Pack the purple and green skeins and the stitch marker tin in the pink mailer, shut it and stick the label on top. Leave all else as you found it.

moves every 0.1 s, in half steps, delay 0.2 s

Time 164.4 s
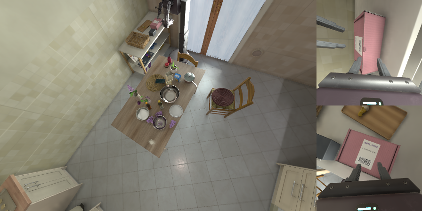C568 R438848866456590499507504600056e542803855 L450865841423544546538590477053e484812743

R503492507 L502494486e491498495
hold
R501498497
hold
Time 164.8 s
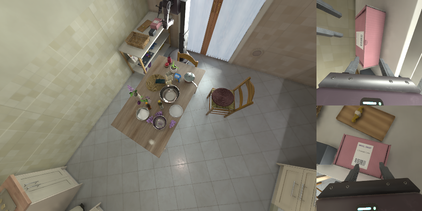C568 R439845870453588505515502599060e547804855 L450862836423544546538590477060e482812736

hold
hold
hold
L499498498
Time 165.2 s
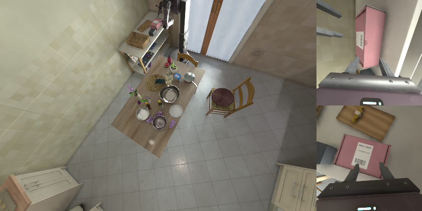C568 R439845870453588505515502599060e547804855 L450862836423544546538590477060e481812737

hold
hold
hold
hold
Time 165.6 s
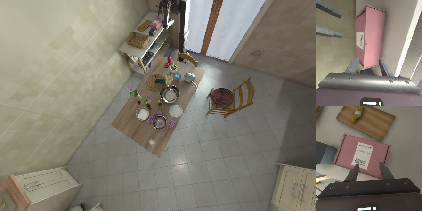C568 R439845870453588505515502599060e547804855 L450862836423544546538590477060e481812736

done
